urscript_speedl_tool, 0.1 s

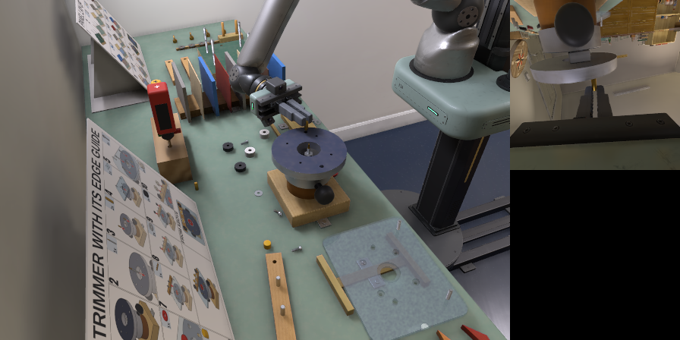R 79 478 703, 56 0 -83, 83 0 56, 6. Base. Camera 641, -3 66 75, 100 5 0

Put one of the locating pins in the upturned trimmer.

speedl(in_tool([0.010, 0.001, 0.000, 0.00, 0.04, 0.09]), a=5)
rq_move(255)
set_base([0.000, 0.000, 0.00])
